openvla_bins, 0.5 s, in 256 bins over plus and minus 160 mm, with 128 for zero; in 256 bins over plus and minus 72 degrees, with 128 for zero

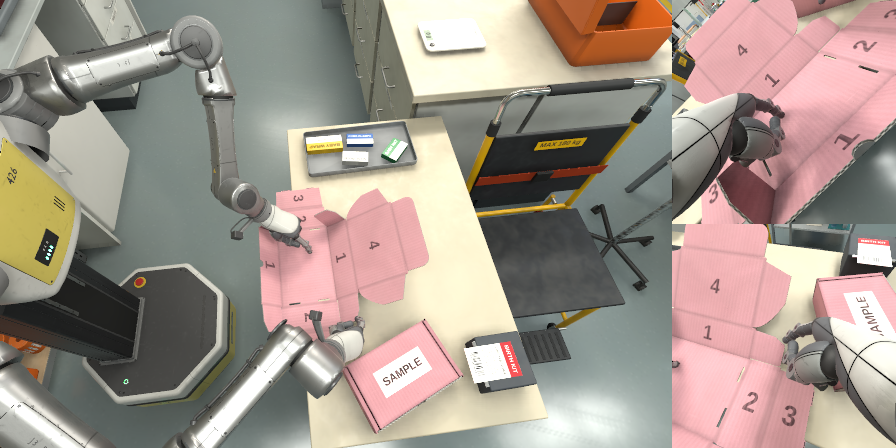R -9 247 879, -38 -1 92, 92 6 38, 0, tips 27 85 102, 31 119 131, 6 43 70, -10 40 64. L -144 57 1055, -9 48 87, -99 -12 -4, 0, tips 27 -86 102, 31 -121 130, 6 -44 71, -11 -41 63. Base. Camera 1728, 0 -48 -88

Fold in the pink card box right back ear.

129 128 129 128 128 128 0 128 128 128 128 128 128 128 128 128 128 128 128 128 128 128 128 128 128 0 128 128 128 128 130 128 128 128 128 128 128 128 128 128 128
